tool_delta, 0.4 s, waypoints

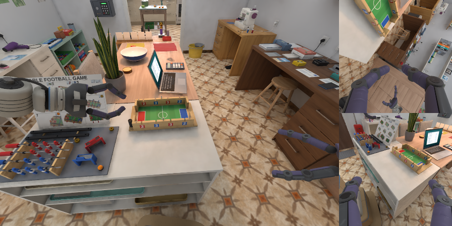R 306 331 186, -73 46 51, 56 -3 83, 126, tips 0 -74 146, 0 74 147. L -159 287 336, 75 47 47, 14 -80 58, 22, tips 0 20 146, 0 -19 147. Base. Head 7 45. Camera 652, 0 71 71, 100 0 0

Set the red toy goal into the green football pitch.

R500500500500500500500 L539470498501503394501t500500501i500500500 B500500500
